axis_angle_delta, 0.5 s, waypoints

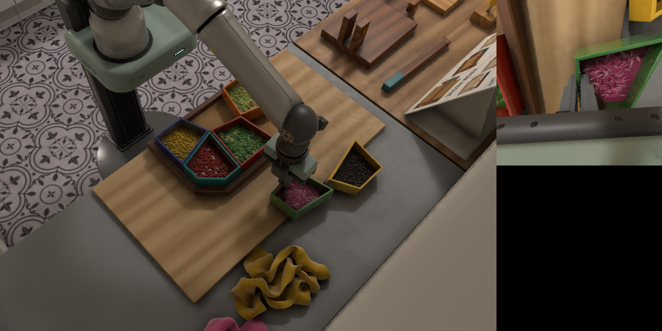R 667 -2 912, 0 0 -100, 100 9 0, 4. Base. Camera 943 -435 1845, -34 37 -87, 70 72 3

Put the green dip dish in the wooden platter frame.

position: -1.4 1.9 7.0; rotation: 0.00 -0.02 -1.00 21.9; gripper: 0.0
base: 0.0 0.0 0.0
